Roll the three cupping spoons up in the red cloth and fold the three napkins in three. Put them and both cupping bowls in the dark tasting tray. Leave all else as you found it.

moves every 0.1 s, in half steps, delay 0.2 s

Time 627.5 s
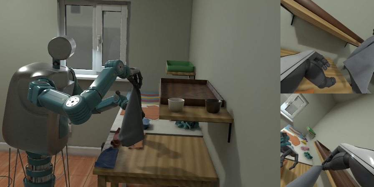C512 R498581672532585542551447568000t513543626i520550626m504548626e439591583 L496633715495537407400505507037t515479624i521427626m504427626e416645797

R504500499500476500500
R502500500500476500500
R504500499500478500500
R504500501500478500500
R504500501500478500500
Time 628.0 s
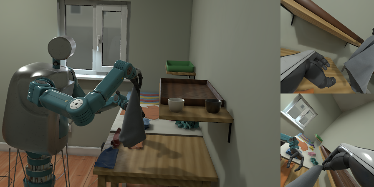C512 R499581673521585549534447578000t513542626i520550625m504548626e442593586 L496633715495537407400505507037t515479624i521427626m504427626e416645797

R502500502500478500500
R502500500498480500500
R502500502498482500500
R502500502500484500500
R502500500500486500500
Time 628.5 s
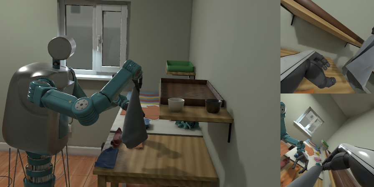C512 R499581673512585551518447583000t513542626i520550625m504548626e446594591 L496633715495537407400505507037t515479624i521427626m504427626e416645797

R502500500500490500500
R502500500500492500500
R502500502500492500500
hold
R500500500
